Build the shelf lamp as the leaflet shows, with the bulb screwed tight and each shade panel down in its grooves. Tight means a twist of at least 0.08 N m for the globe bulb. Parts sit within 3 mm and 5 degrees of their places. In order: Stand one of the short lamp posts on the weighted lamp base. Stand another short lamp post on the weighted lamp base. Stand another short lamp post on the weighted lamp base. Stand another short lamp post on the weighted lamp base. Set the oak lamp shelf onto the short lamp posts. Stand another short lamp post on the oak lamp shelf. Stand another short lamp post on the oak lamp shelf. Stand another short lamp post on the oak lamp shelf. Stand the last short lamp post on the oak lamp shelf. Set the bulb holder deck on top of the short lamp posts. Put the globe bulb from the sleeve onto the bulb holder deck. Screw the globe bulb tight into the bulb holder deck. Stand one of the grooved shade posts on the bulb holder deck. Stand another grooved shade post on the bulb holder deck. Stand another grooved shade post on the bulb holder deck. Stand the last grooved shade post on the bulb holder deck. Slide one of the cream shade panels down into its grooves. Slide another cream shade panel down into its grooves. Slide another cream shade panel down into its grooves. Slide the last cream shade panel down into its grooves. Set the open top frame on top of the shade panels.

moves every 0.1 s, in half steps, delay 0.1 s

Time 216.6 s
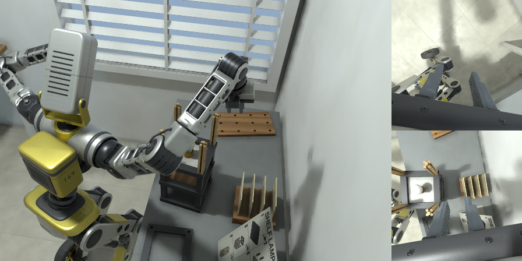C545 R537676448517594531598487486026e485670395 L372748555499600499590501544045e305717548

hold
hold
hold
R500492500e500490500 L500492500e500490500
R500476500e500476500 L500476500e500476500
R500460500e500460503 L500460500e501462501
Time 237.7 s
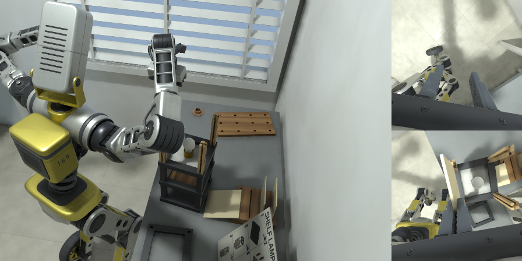C545 R485685474507598518595499468003e486650395 L372727556499600499590501544045e304695548

hold
hold
R500514500500502500509
R500530500
R500548500
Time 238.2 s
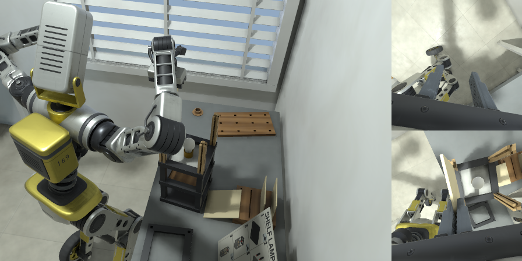C545 R485688474507598518594499467004e487651394 L372727556499600499590501544045e304695548

R500560500
R500568500
R500570500501500501509
R500570500
R500568500
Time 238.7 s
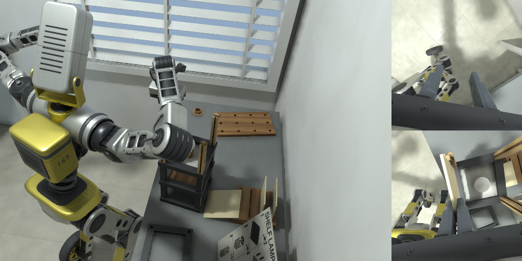C545 R485704474506598519594500467004e491656393 L372727556500600499590501544045e304695548

R500562500
R499552501
R499538501
R500526500
R500520500
